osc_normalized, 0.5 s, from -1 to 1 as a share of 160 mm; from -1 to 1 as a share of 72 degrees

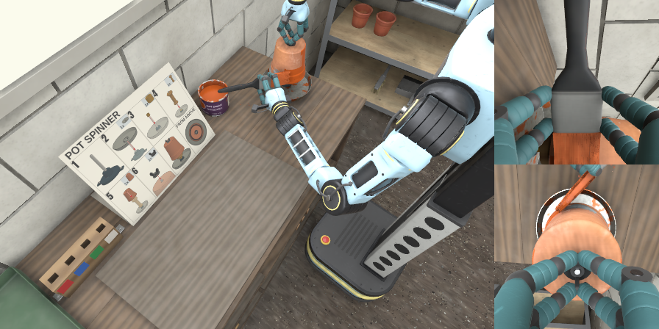R 590 -59 234, 0 0 -100, 98 22 0, 0, tips 19 -5 130, 19 8 131, -19 7 130, -19 -7 130. L 594 74 118, 86 -50 -11, 8 -7 99, 44, tips 19 30 131, 19 -30 131, -19 -30 130, -19 30 131. Base. Camera 83 757 935, 35 -40 -85, -76 -65 -1

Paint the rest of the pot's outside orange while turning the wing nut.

[-0.003, 0.002, 0.001, 0.001, 0.000, 0.787, 1.00, 0.000, 0.000, 0.000, 0.000, 0.000, 0.000, 0.000, 0.000, 0.000, 0.000, 0.000, 0.000, 0.000, 0.000, 0.000, 0.000, 0.000, 0.000, 0.47, 0.000, 0.000, 0.000, 0.000, 0.000, 0.000, 0.000, 0.000, 0.000, 0.000, 0.000, 0.000, 0.000, 0.000, 0.000]
